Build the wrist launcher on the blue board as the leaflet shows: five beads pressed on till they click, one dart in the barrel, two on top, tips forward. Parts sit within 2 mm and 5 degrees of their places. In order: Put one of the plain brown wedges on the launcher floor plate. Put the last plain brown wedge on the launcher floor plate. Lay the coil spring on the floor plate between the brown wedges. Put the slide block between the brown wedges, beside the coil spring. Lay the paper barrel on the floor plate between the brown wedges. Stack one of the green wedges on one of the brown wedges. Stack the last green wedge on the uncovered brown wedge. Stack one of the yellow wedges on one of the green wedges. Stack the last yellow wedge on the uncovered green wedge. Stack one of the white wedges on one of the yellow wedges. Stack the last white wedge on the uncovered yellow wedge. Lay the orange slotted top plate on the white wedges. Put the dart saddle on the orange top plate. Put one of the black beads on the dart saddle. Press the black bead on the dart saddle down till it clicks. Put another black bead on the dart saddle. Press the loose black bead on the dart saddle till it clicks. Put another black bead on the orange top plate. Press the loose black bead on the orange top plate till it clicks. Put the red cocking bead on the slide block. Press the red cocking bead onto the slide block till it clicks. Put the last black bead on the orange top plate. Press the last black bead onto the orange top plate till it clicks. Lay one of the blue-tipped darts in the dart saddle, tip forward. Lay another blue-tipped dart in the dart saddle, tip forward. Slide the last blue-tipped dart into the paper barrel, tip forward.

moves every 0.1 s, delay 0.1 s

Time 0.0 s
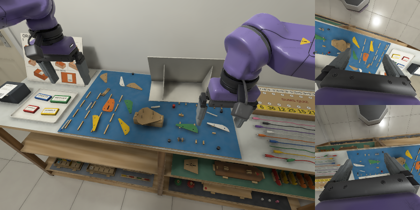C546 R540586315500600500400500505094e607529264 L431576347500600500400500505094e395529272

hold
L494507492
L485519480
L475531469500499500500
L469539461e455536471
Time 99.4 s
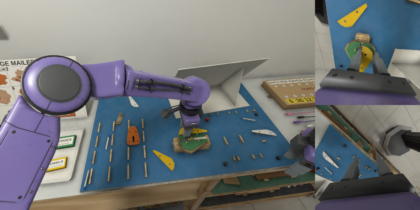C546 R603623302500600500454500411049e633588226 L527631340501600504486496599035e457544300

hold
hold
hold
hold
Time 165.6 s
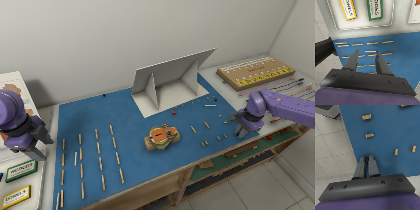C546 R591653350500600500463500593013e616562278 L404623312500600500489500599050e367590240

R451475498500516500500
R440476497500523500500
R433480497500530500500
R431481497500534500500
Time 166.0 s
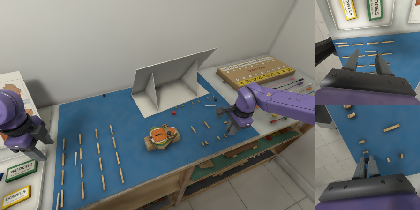C546 R571644349500600500490500599013e611557282 L404623312500600500489500599050e367590240

R430483497500538500500
R430483497500540501500
R430483497500542501500
R431483497500542501500
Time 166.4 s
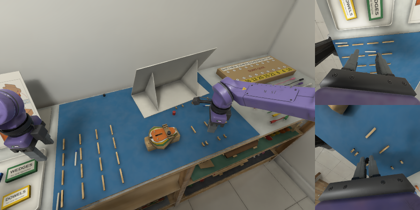C546 R550639348500600500530500596013e601554289 L404623312500600500489500599050e367590240

R431482497500541500500
R431482497500539500500
R430482497500536500500
R431484497501532501500
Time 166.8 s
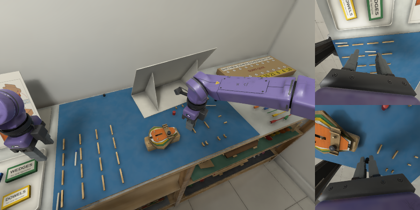C546 R524633347501600499572500569013e587552295 L404623312500600500489500599050e367590240

R438488497501525501500
R449493497501517501500
R468497498500510500500
R484499499
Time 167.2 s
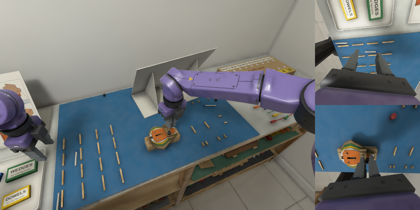C546 R508630346500600500585500553013e575552299 L404623312500600500489500599050e368590240

hold
hold
hold
hold
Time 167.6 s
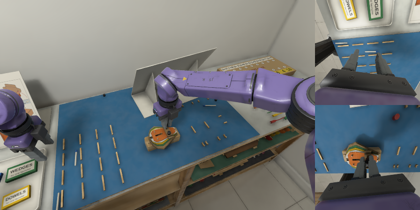C546 R508630346500600500585500553013e573552299 L404623312500600500489500599050e367590240

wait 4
R501505500
R501511500500499501500
R501515499
R501514499
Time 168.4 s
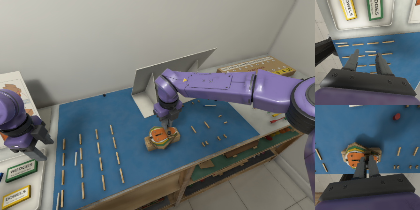C546 R508634346500600500584500553013e574553300 L404623312500600500489500599050e367590240

hold
R500504500
hold
hold
R500501500500500500510
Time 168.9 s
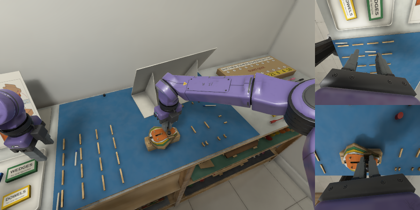C546 R508635346500600500584500554013e574554300 L404623312500600500489500599050e367590240

R500500500500500500507 L500500500
hold
hold
R500498499
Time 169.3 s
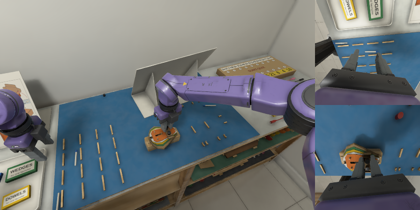C546 R508635346500600500584500554020e574554300 L404623312500600500489500599050e367591239

R501492500
R501486500
R500486500
hold
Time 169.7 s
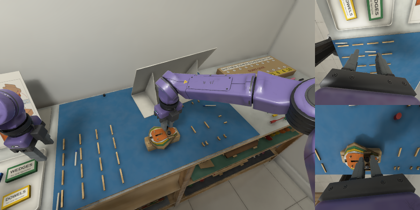C546 R508632346499600500584500554020e574553299 L404623312500600500489500599050e367591239

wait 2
R501500500500500500480
R501500500
hold
R500500500
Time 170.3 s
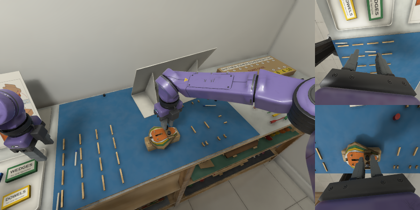C546 R508631345499600500584500554020e574552299 L404623312500600500489500599050e367591239

hold
hold
R500501500
R500505500
R500509500
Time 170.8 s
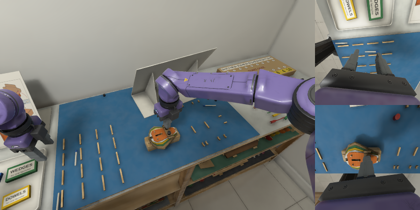C546 R508631346499600500584500554000e574553299 L404623312500600500489500599050e367591239

R500512500
R500513500
hold
hold
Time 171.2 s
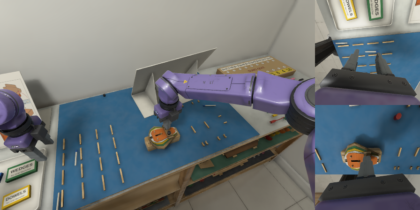C546 R508633346499600501584500553000e574554301 L404623312500600500489500599050e367591240

R501511500
hold
hold
R501498500
R502484499
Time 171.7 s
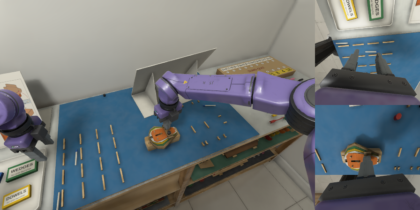C546 R508633346499600501584500554000e574554301 L404623312500600500489500599050e367591240

R510466495499502499500
R521451490500505500540
R537453482500508500540
R550464476500510500534
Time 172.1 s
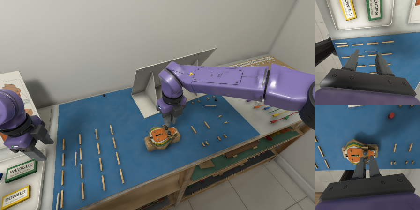C546 R514621343500600500587500550040e581546296 L404623312500600500489500599050e368590240

R560479472500512500500
R564490470499514500500
R566496469499516500500
R566498468499517499500
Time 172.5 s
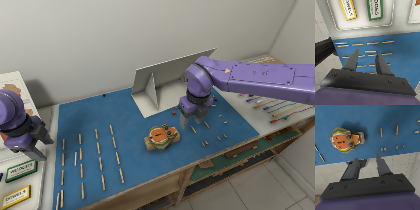C546 R534615334499600501593501536050e600543284 L404623312500600500489500599050e367591239

R566499468499518499500
R566500468499518499500
R566500469499518499500
R566500469499518499500
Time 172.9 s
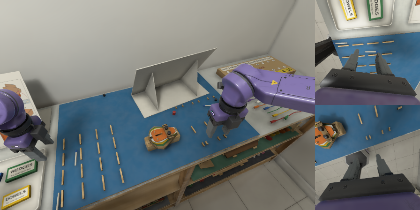C546 R556615324499600501599500517050e617546268 L404623312500600500489500599050e367591239

R566500469499518499500
R566500468499518499500
R566500468499517499500
R565501468499515499500
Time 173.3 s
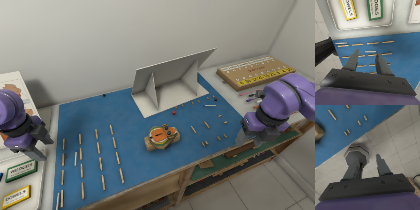C546 R578615314500600501600500496050e630557248 L404623312500600500489500599050e367591240

R564503469499514499500
R561508470499512499500e507578454
R550519475499510499500
R538528481499507499500
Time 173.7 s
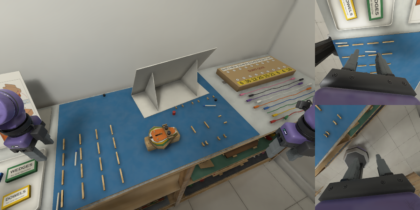C546 R599618304499600501598501481050e634583231 L404623312500600500489500599050e367591240

R522524488
R511514495499502499500
hold
R501501500
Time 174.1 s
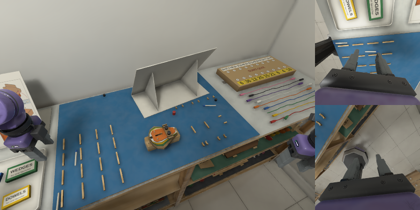C546 R604623302499600500598501478050e633589226 L404623312500600500489500599050e367591240

hold
hold
B500500496
B500500484
B500500466
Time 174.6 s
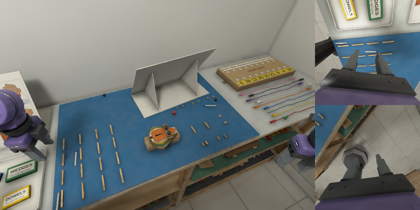C546 R604623302500600500598500478050e633589226 L404623312500600500489500599050e367591240

R501500499 L501500501 B500500448
B500500436
R502501498 L502499501 B500500429
B500500428
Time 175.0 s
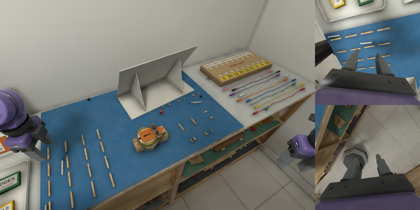C546 R604623302500600500598500478050e633589222 L404623312500600500489500599050e368590243

R500500499 B500500433
B500500443
B500500458
L499501499 B500500476
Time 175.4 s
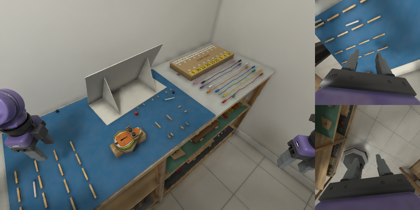C546 R604623301500600500598500478050e633590224 L404623312500600500489500599050e367590242

R499499501
R498499501 L498501499
hold
hold
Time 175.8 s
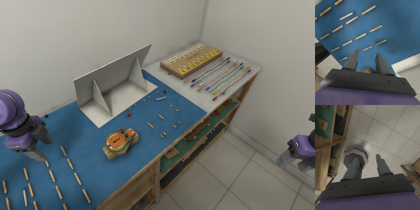C546 R604623302500600500598500478050e633589226 L404623312500600500489500599050e367590240

hold
hold
L490502513501493500475
L480504528501484501500
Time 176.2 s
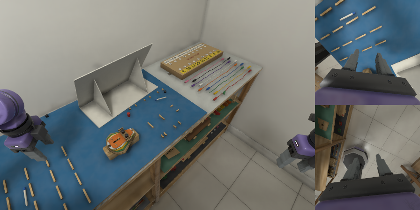C546 R604623302500600500598500478050e633589226 L404623312500600500489500599050e367590240

L469508543502471501500
L464511550503461501500
L462513552505453501500
L461513551506449501500
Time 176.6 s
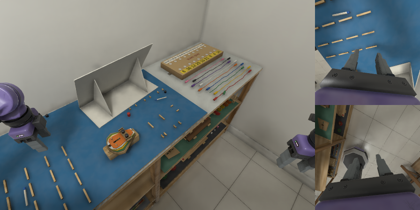C546 R604623302500600500598500478050e633589226 L393626327499600502451498587025e366579247

L463512550506447501500
L464512549507446500500
L465512548507446499500
L465512548508446499500
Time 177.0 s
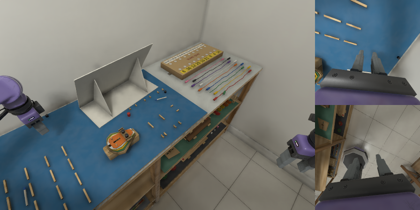C546 R604623302500600500598500478050e633589226 L380631343496600506410494543025e369565258

L464512548508446498500
L463512550509446498500
L462513552509448497500
L461514553508452497500
